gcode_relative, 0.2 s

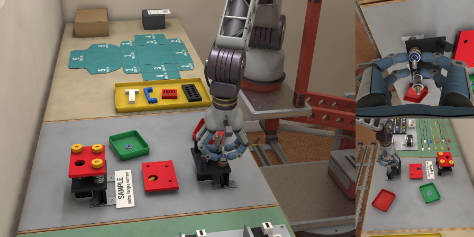R 585 510 872, -1 -1 -100, 100 -9 -1, 21, tips 18 -18 131, 18 18 131, -18 18 131, -18 -18 130. Camera 839 1392 1502, -14 -86 -50, -99 16 0

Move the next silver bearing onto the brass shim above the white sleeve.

G91 G1 X0.0 Y0.0 Z0.0 A0.0 B0.0 C0.0 S18.9
M100 (thumb) 0.0 -3.4 0.1
M100 (index) 0.0 2.0 -0.8
M100 (middle) 0.0 -3.5 0.0
M100 (ring) 0.0 3.5 0.0
